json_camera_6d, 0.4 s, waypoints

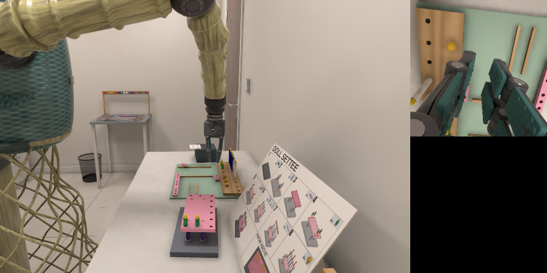R 38 81 1075, -1 97 24, -99 -4 15, 20. Base. Camera 493, 0 -97 -25
{"arm": {"position": [0.038, 0.081, 1.075], "rotation": [-0.154, 0.235, -0.960, -0.988, -0.043, 0.148], "gripper": 0.020}, "base": [0.000, 0.000, 0.000]}

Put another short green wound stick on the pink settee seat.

{"arm": {"position": [0.077, 0.045, 1.230], "rotation": [-0.209, 0.241, -0.948, -0.978, -0.053, 0.202], "gripper": 0.020}, "base": [0.000, 0.000, 0.000]}
